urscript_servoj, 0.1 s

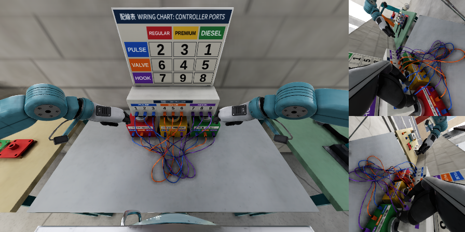R joints 106 68 -108 130 77 -39 -20, 424 -193 307, 42 -8 -90, 19 98 1, 15, tips 15 26 124, 15 68 125, 6 44 74. L joints 66 71 -63 129 77 -53 -29, 425 214 304, 42 9 -90, -20 98 0, 16, tips 16 -25 125, 15 -68 125, 7 -44 74. Torso joints 406. Base. Head 0 46. Camera 119 0 663, 69 0 -72, 0 -100 0
servoj([1.8568, 1.1939, -1.8880, 2.2713, 1.3487, -0.6880, -0.3498]) # right
rq_move(214) # right
set_thumb([0.015, 0.026, 0.124]) # right
set_index([0.015, 0.068, 0.125]) # right
set_middle([0.006, 0.044, 0.074]) # right
servoj([1.1500, 1.2351, -1.0985, 2.2579, 1.3516, -0.9216, -0.5119]) # left
rq_move(213) # left
set_thumb([0.016, -0.025, 0.125]) # left
set_index([0.015, -0.068, 0.125]) # left
set_middle([0.007, -0.044, 0.074]) # left
set_torso([0.406])
set_base([0.000, 0.000, 0.0000])
set_head([-0.0005, 0.8026])

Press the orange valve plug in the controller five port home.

halt
